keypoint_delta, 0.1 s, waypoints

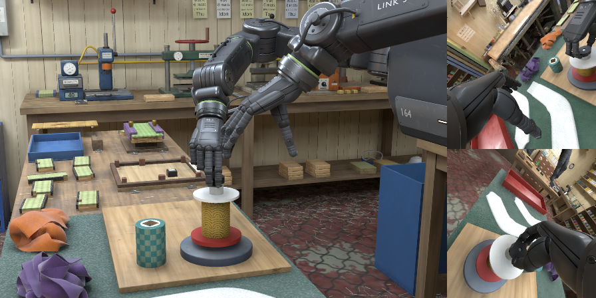R -17 297 1044, -1 100 1, -9 1 -100, 23, tips 11 22 104, 21 59 105, 5 57 105, -8 34 53, -18 33 48. L 56 192 835, 0 100 0, 100 0 -2, 81, tips 13 10 103, 18 -89 104, 3 -90 105, -11 -90 102, -24 -88 86. Base. Camera 459, 0 22 97, 100 0 0

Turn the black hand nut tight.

R501499501510500480491499515t505532486i497481494m500485494r500500497l501500498 L500500499 B500500500
